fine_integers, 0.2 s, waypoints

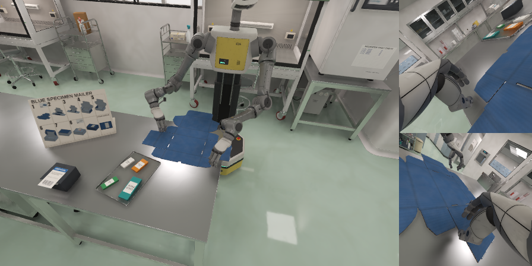R 563 -391 35, 17 12 -98, 80 57 21, 35, tips 15 27 133, 24 77 135, 6 80 135, -11 80 131. L 785 -5 38, 28 -13 -95, -87 40 -31, 35, tips 15 -27 133, 24 -77 135, 6 -80 135, -11 -80 131. Base. Camera 1517 22 894, -74 -12 -66, -18 98 3
56269,-39078,3474,13935,26976,2845,3463,1490,2744,13268,2415,7674,13465,634,7979,13486,-1115,7958,13132,78546,-533,3781,-15918,24821,-3876,3486,1490,-2743,13267,2415,-7677,13464,633,-8022,13484,-1118,-7960,13132,0,0,0

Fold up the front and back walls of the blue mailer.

57002,-38310,1951,13922,26942,2802,3037,1490,3344,13268,2415,7274,13465,634,7779,13486,-1118,7876,13132,77765,-1216,2173,-15922,24798,-3883,3057,1489,-3343,13267,2415,-7277,13464,633,-7822,13484,-1122,-7878,13132,-2,-2,0
